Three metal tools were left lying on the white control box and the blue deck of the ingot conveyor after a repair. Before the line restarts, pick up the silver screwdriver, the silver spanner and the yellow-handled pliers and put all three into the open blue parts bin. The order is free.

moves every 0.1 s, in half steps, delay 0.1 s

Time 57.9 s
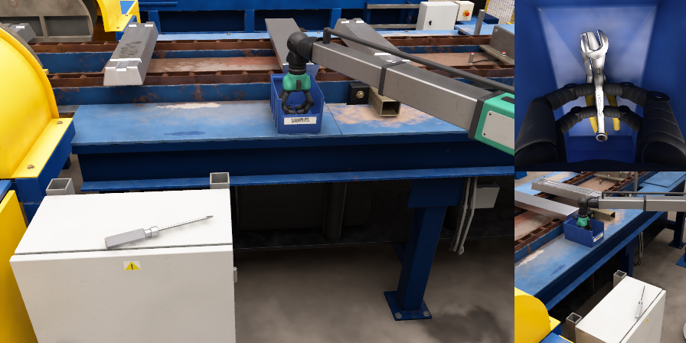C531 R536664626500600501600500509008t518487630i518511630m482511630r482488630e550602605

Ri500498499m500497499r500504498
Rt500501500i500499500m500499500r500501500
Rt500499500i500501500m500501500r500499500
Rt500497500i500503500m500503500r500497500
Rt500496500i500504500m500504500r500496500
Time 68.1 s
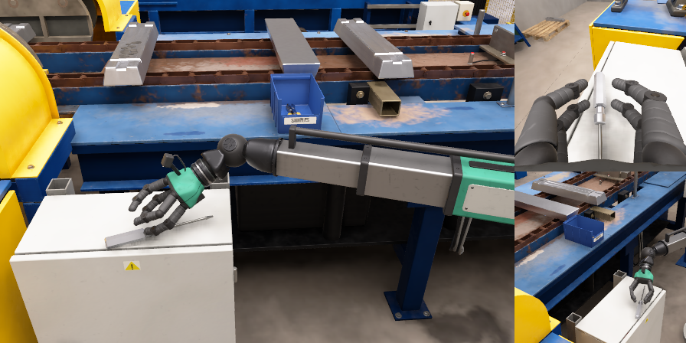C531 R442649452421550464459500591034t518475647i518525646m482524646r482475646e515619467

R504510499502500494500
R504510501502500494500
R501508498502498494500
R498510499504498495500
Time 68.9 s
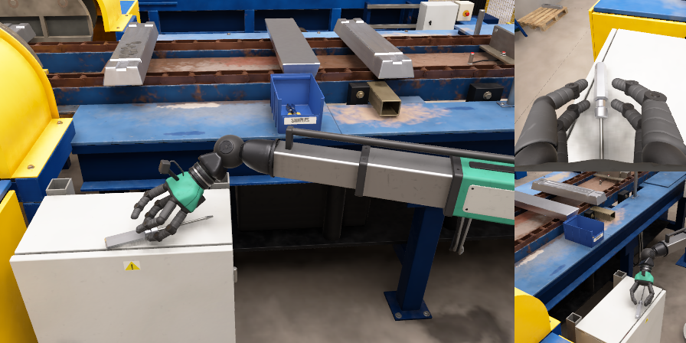C531 R443654452425557465458500591034t518475647i518525646m482524646r482475646e512619467

R501508498502500494500
R500508500502500494500
R498508499502500494500
R500500500500500500500
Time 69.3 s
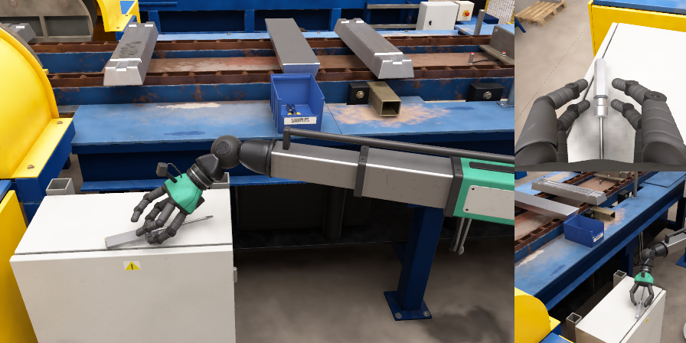C531 R443655452427559466458501591034t518475647i518525646m482524646r482475646e511619466

R500502500m500501501
hold
hold
Rr500499501
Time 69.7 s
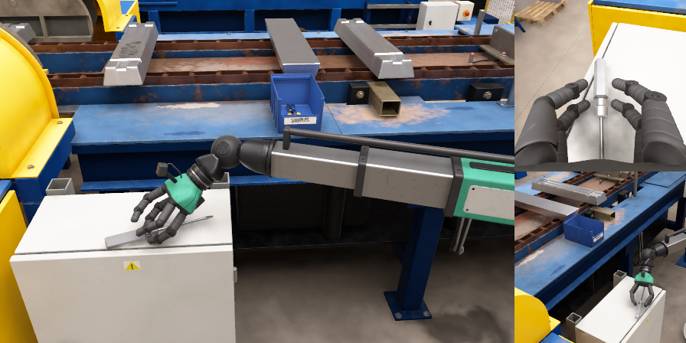C531 R443655452427559466458500591034t518475647i518525646m482525646r482475646e512619466

hold
Rt500505500i500496500m500496500r500504500
Rr500505500
Rt500505500i500496500m500495500
Rt500505500i500496500r500505500
Rt500505500i500496500m500495500r500505500
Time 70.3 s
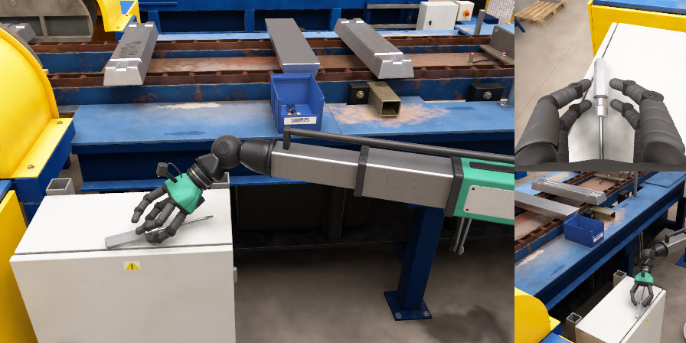C531 R443655452427559466458500591023t518481647i518520646m482524647r482479647e512619466

Rt500505500i500496500m500495500r500505500
Rt500505500i500496500m500499500r500506500
Rt500505500i500496501r500506500
Rt500505500i500496500r500506499
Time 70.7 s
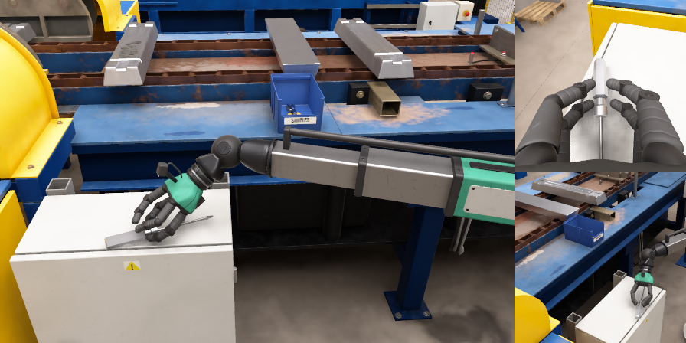C531 R443655452427559466458500591012t518488647i518516646m482524647r482483647e512619466

Rt500505500i500495500r500506499
Rt500505500i500495500r500506500
Rt500505500i500495500m500499500r500505500
Ri500495500r500505500
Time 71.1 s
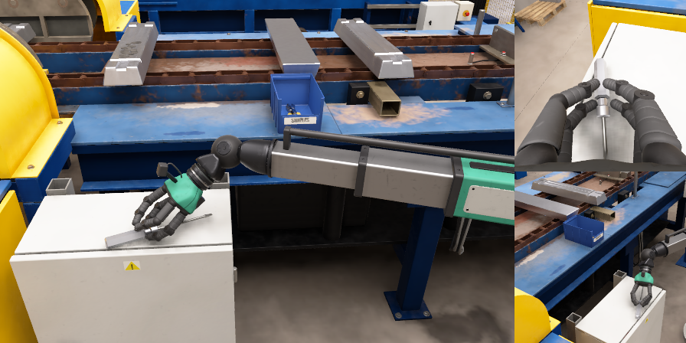C531 R443655452427559466458500591000t518494647i518510647m482524647r482488647e512619466

Ri500495500r500506500
Ri500495500r500506500
Rr500506500
Rt500504498i500494497m500494498r500506497
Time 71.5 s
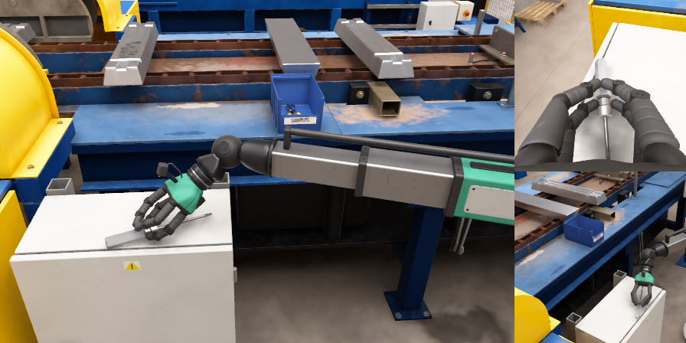C531 R443655452427559466458501591000t518494647i518508648m482524647r482491648e512619466

Rt500505498i500493497m500493498r500506497
Rt500506498r500506497
Rt500505498i500494497
hold
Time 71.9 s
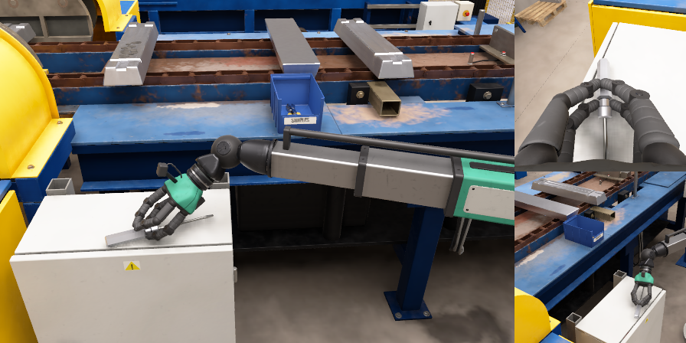C531 R443655452427559466458501591000t518496647i518508647m482521646r482492646e512619466

hold
R497500501t500504498
R497490501e500486500
R497472501i500494497e500470500
R500454500e502460501
R500450500t500503498e503456499
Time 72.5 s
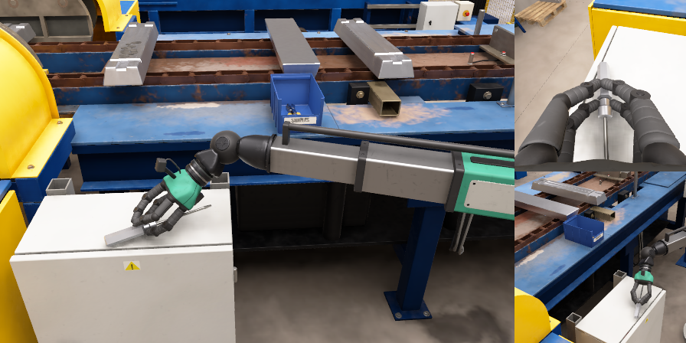C531 R443650452427559466458501591000t518496647i518508647m482521646r482493646e512613466

R500456500i500495498e501456498
R500468500e501466498
Re501484498
R500498500
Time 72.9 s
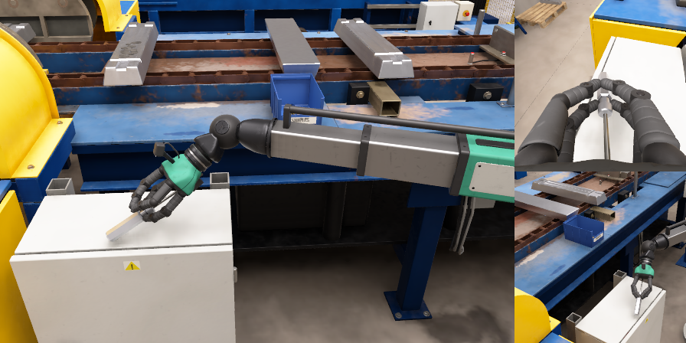C531 R442643452427559466458500591000t518495646i518508647m482521646r482493646e511606466

hold
hold
hold
R500496500t500503498
R500484500i500496498e501482498
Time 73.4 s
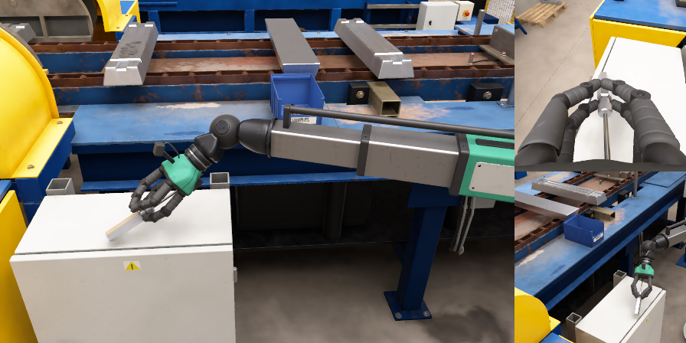C531 R442643452427559466458500591000t518495646i518508647m482521646r482493646e512606466

R500468500t500502499e501468498
R502452501e504460499
R502444501e506456500
R500446500e504456499
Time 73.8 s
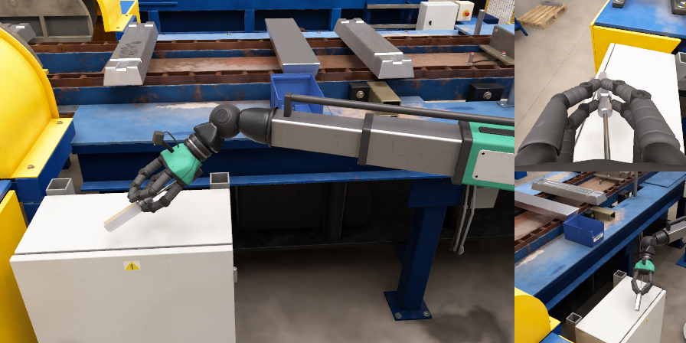C531 R443634452426558466458501591000t518495646i518507646m482521646r482493646e512598466

R500450500e502458501
R500452500e501458498
R500456500e501458498
R500466500e497460497
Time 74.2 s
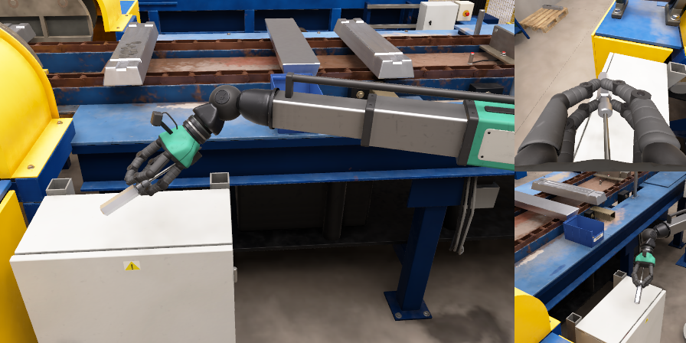C531 R442624452426558466458500591000t518495646i518507646m482521646r482493646e512588466

Re499478497
R500496500
hold
hold
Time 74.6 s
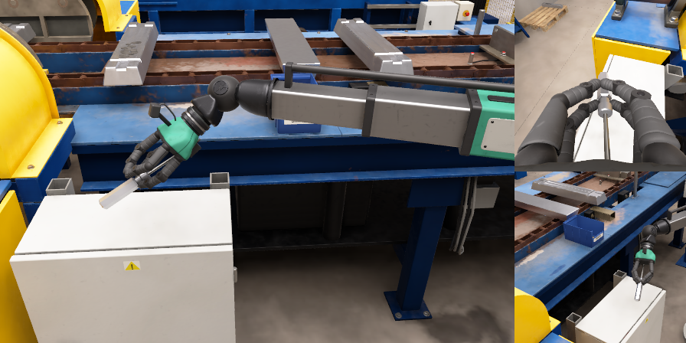C531 R442622452427559466458500591000t518495646i518507646m482521646r482493646e512585466

hold
R502490501498500506500
R504480501497500509500
R505476504495500513500
R506476508494502513500
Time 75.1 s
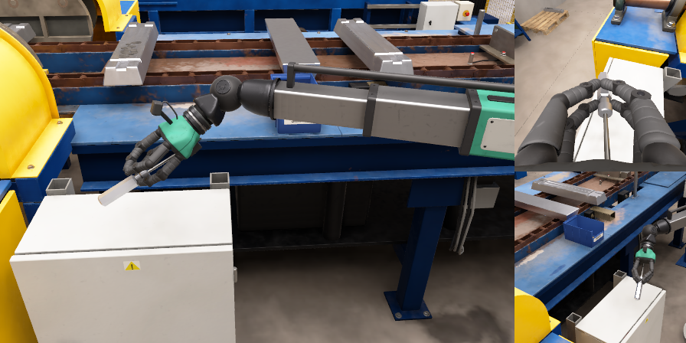C531 R443619452424555465458500591000t518495646i518507646m482521646r482493646e514585467

R514484526495506507500
R524492546499510502500
R535498569499516502500
R543500585500520500500
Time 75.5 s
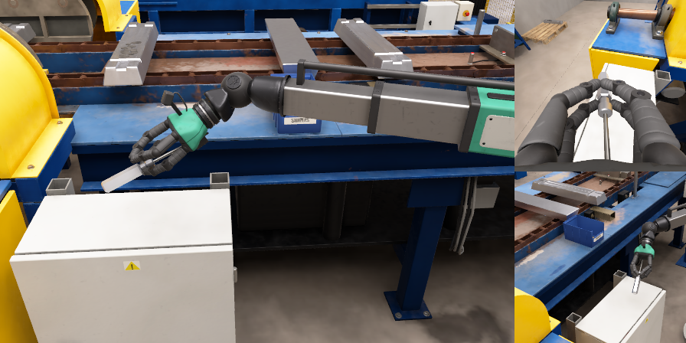C531 R447616460420551468464500593000t518495646i518507646m482521646r482493646e521585473

R546500592500522500500
R547500595500522500500
R547502595502520501500
R546500594502522501500
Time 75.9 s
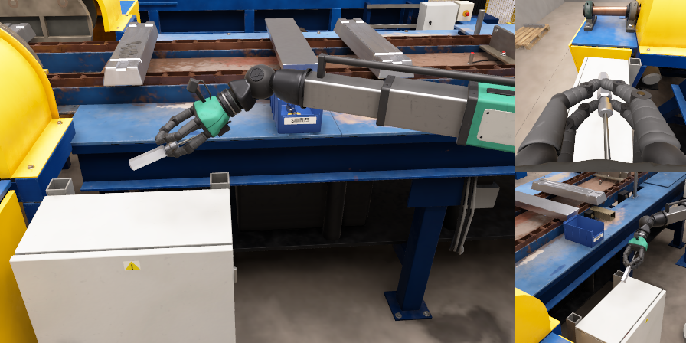C531 R457616481416551482479501598000t518495646i518507646m482521646r482493646e533585484

R547500595500522500500
R547500595500522500500i500497498
R547500595500522500500
R548500593500522500500
